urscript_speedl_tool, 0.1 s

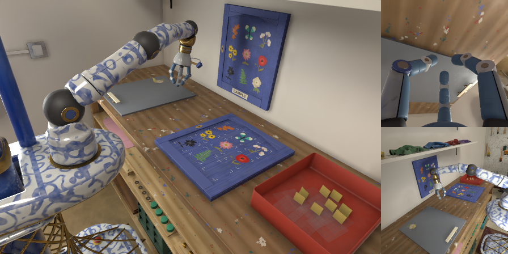R -45 462 1144, -19 98 -9, -85 -21 -49, 28, tips 0 -22 146, 19 11 146, -19 11 146. Base. Camera 593, 2 53 85, 100 -3 0

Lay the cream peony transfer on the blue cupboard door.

speedl(in_tool([0.013, 0.035, 0.002, 0.02, -0.02, -0.01]), a=5)
rq_move(205)
set_thumb([0.000, 0.000, 0.000])
set_index([0.000, 0.000, 0.000])
set_middle([0.000, 0.000, 0.000])
set_base([0.014, 0.261, 0.01])
